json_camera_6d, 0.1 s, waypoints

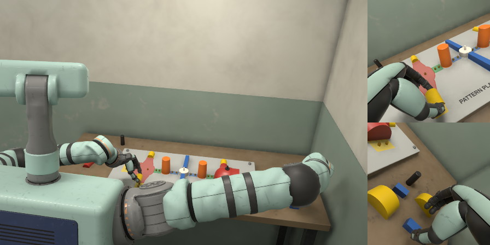R 373 243 1126, -4 89 46, 16 -44 88, 41, tips 13 13 105, 18 67 105, 3 67 106. L -159 186 1174, 41 84 35, -15 44 -88, 16, tips 14 -19 104, 13 -58 105, 5 -37 56. Base. Camera 760, 4 -89 -45
{"right": {"position": [0.373, 0.243, 1.126], "rotation": [-0.987, -0.110, 0.120, 0.157, -0.444, 0.882], "gripper": 0.041, "thumb": [0.013, 0.013, 0.105], "index": [0.018, 0.067, 0.105], "middle": [0.003, 0.067, 0.106]}, "left": {"position": [-0.159, 0.186, 1.174], "rotation": [0.899, -0.311, -0.308, -0.150, 0.442, -0.885], "gripper": 0.016, "thumb": [0.014, -0.019, 0.104], "index": [0.013, -0.058, 0.105], "middle": [0.005, -0.037, 0.056]}, "base": [0.000, 0.000, 0.000]}

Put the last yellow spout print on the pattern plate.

{"right": {"position": [0.374, 0.243, 1.127], "rotation": [-0.987, -0.111, 0.120, 0.157, -0.444, 0.882], "gripper": 0.041, "thumb": [0.013, 0.012, 0.105], "index": [0.018, 0.066, 0.105], "middle": [0.003, 0.067, 0.105]}, "left": {"position": [-0.159, 0.188, 1.175], "rotation": [0.899, -0.311, -0.307, -0.150, 0.442, -0.885], "gripper": 0.000, "thumb": [0.014, -0.024, 0.103], "index": [0.013, -0.053, 0.104], "middle": [0.005, -0.037, 0.055]}, "base": [-0.001, 0.001, 0.000]}
